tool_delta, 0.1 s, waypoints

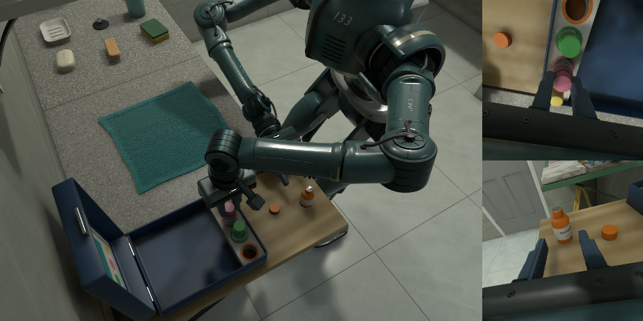R 129 795 526, 44 24 -87, -89 -1 -45, 46. L -31 753 416, 1 100 0, -88 1 -48, 25. Base. Camera 837, 0 81 59, 100 0 0

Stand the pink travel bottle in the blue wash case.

R500500500500499499500 L500500508500500500475 B501500500
